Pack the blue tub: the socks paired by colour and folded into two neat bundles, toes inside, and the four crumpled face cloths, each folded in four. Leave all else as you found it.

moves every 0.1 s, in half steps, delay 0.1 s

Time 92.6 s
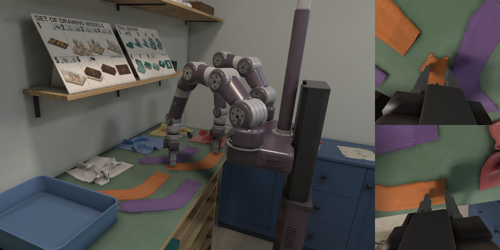C517 R550646602500600500538500593036e548519603 L488646555500600500480500598040e512529526

hold
hold
R500502498 L502504498
R500508496 L502508498
R499512492 L502512498
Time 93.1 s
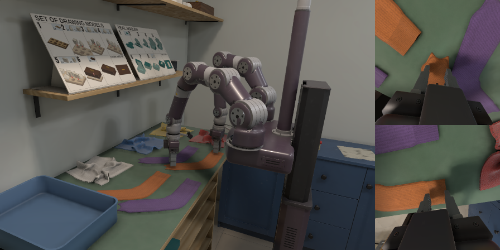C517 R550647601500600500538500593036e548520604 L488647555500600500480500598040e511529526

R499516490 L502516498
R499514492 L504514496
R500510494 L504510496
hold
hold
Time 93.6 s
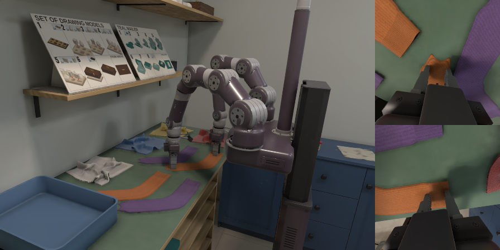C517 R550650600500600500538500593036e546523604 L489650554500600500480500598040e511532527

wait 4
R500502498 L500502498
R500504498
R500506498 L502504498
L500506498
R500508498
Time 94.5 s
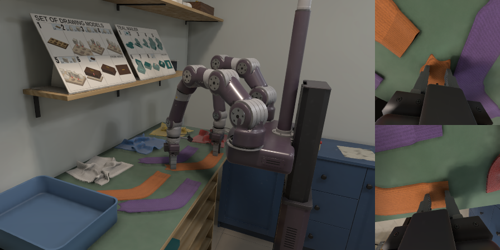C517 R550650600500600500538500593036e546523604 L489650554500600500480500598040e511532527

hold
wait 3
R500504498500500500497 L502504498500500500497
L502502498
R500502498500500502497 L500502498500500500497
R500502498500500502497
